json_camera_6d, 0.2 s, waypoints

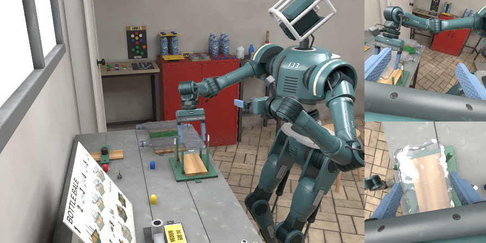R 42 72 1439, 10 99 -6, -98 9 -17, 81. L 245 -71 1238, -34 -18 92, 94 -10 33, 110. Base. Camera 728, -2 -93 -36
{"right": {"position": [0.042, 0.072, 1.439], "rotation": [0.168, -0.073, -0.983, -0.981, 0.088, -0.174], "gripper": 0.081}, "left": {"position": [0.245, -0.071, 1.238], "rotation": [-0.036, -0.979, -0.203, 0.938, -0.103, 0.330], "gripper": 0.110}, "base": [0.000, 0.000, 0.000]}

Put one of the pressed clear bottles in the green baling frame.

{"right": {"position": [0.044, 0.108, 1.452], "rotation": [0.171, -0.068, -0.983, -0.981, 0.084, -0.176], "gripper": 0.080}, "left": {"position": [0.245, -0.071, 1.238], "rotation": [-0.037, -0.979, -0.202, 0.939, -0.103, 0.329], "gripper": 0.110}, "base": [0.000, 0.000, 0.000]}
